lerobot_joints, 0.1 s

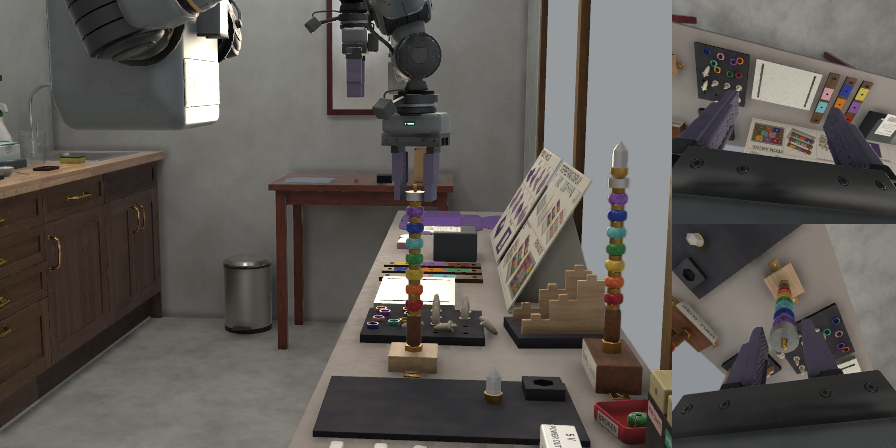R joints 112 5 -111 103 -67 18 118, 415 20 1079, 0 0 -100, -93 37 0, 38. L joints 17 131 -8 130 -71 37 127, 295 445 1233, 0 0 -100, 0 100 0, 94. Torso joints 655. Base. Camera 409 -1334 1242, -9 98 -15, 100 9 0
{"right_j1.pos": 112.4, "right_j2.pos": 5.4, "right_j3.pos": -110.7, "right_j4.pos": 102.6, "right_j5.pos": -67.3, "right_j6.pos": 17.6, "right_j7.pos": 118.4, "right_grip.pos": 41, "left_j1.pos": 17.2, "left_j2.pos": 131.3, "left_j3.pos": -8.0, "left_j4.pos": 129.8, "left_j5.pos": -71.3, "left_j6.pos": 37.5, "left_j7.pos": 126.8, "left_grip.pos": 100, "t1.pos": 655.0, "forward.pos": 0.0, "left.pos": 0.0, "turn_left.pos": 0.0}

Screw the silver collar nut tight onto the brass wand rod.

{"right_j1.pos": 115.3, "right_j2.pos": 4.4, "right_j3.pos": -114.0, "right_j4.pos": 103.4, "right_j5.pos": -63.1, "right_j6.pos": 19.4, "right_j7.pos": 93.7, "right_grip.pos": 41, "left_j1.pos": 17.2, "left_j2.pos": 131.3, "left_j3.pos": -8.0, "left_j4.pos": 129.8, "left_j5.pos": -71.3, "left_j6.pos": 37.4, "left_j7.pos": 126.8, "left_grip.pos": 100, "t1.pos": 655.4, "forward.pos": -0.2, "left.pos": -0.1, "turn_left.pos": 0.0}
